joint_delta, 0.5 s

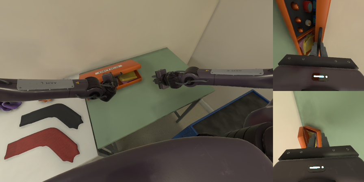R joints 94 74 -123 117 -15 -30 11, 552 -269 112, 73 13 -67, -66 -12 -74, 20. L joints 94 21 -123 102 -21 -58 56, 611 5 146, 88 -15 -45, 47 8 88, 10. Torso joints 740. Base. Head -16 54. Camera 126 -21 640, 56 -16 -82, -27 -96 0

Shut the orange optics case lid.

R500500500500500501500500 L468463440479576481492499 E500500
